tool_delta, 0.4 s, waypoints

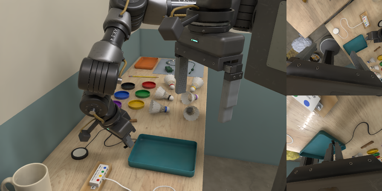R -48 457 624, 34 88 32, -69 0 72, 7. L 101 193 390, 0 100 0, -45 0 89, 110. Camera 519, 0 43 90, 100 0 0

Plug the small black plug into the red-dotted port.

R548453466526500549493 L500500500
